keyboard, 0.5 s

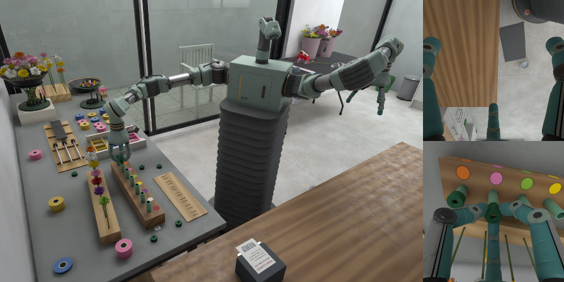R -379 732 1053, 0 100 -3, 24 -3 -97, 18, tips 0 -17 145, 15 9 146, -15 9 145. L 700 453 1122, 0 100 0, -90 0 44, 142, tips 0 82 147, 71 -41 147, -71 -41 147. Base. Camera 858, 2 51 86, 100 -4 0

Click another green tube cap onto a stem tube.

R> f14 s1 x15
